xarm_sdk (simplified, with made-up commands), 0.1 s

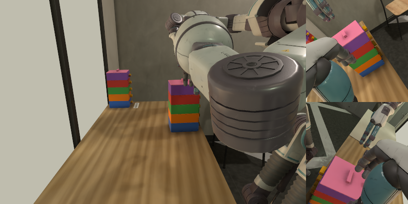R 418 -397 370, -4 3 -100, -2 100 3, 71, tips 22 12 154, 30 107 155, 6 100 154. L 403 -71 308, 0 1 -100, -4 100 1, 119, tips 22 18 149, 29 -130 153, 5 -136 151. Base. Camera 540 757 509, 3 -95 -31, -100 -3 -3
right.set_servo_cartesian([417.8, -397.5, 370.3, 178.3, -2.3, -178.9])
right.set_gripper_position(504)
right.move_thumb(21.5, 12.4, 153.6)
right.move_index(30.2, 107.2, 154.9)
right.move_middle(5.7, 99.7, 154.5)
left.set_servo_cartesian([403.2, -70.5, 307.6, 179.6, 0.1, -177.8])
left.set_gripper_position(850)
left.move_thumb(21.8, 18.5, 149.5)
left.move_index(29.4, -129.8, 153.4)
left.move_middle(5.4, -135.5, 151.4)
base.move(0.0, 0.0, 0.0)

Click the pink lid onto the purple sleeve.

right.set_servo_cartesian([422.0, -435.4, 381.3, 178.6, -2.5, -178.9])
right.set_gripper_position(647)
right.move_thumb(21.5, 0.4, 153.6)
right.move_index(30.2, 118.2, 154.9)
right.move_middle(5.7, 110.7, 154.5)
left.set_servo_cartesian([403.2, -70.4, 307.3, 179.6, 0.1, -177.8])
left.move_thumb(21.7, 18.6, 149.4)
left.move_index(29.5, -135.0, 150.3)
left.move_middle(4.8, -135.2, 151.6)
base.move(-0.1, 0.1, 0.0)
